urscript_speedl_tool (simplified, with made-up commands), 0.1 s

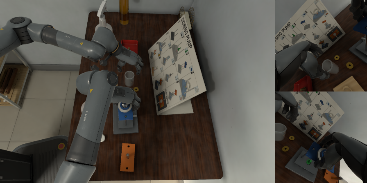R -17 682 290, 2 100 -5, 99 -1 10, 53, tips 17 12 124, 27 81 124, 6 81 124, -16 82 121. L -3 715 475, -1 100 1, -100 -1 2, 68, tips 17 -4 124, 27 -89 124, 6 -89 125, -16 -89 121. Camera 844, 5 89 45, 100 -5 0

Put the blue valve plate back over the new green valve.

right: speedl(in_tool([0.008, -0.001, 0.106, 0.03, 0.13, 0.00]), a=5)
right: rq_move(155)
right: set_thumb([0.000, 0.000, 0.000])
right: set_index([0.000, 0.000, 0.000])
right: set_middle([0.000, 0.000, 0.000])
right: set_ring([0.000, 0.000, 0.000])
left: speedl(in_tool([0.000, 0.000, 0.000, 0.00, 0.00, 0.00]), a=5)
left: rq_move(74)
left: set_thumb([0.000, 0.000, 0.000])
left: set_index([0.000, 0.000, 0.000])
left: set_middle([0.000, 0.000, 0.000])
left: set_ring([0.000, 0.000, 0.000])
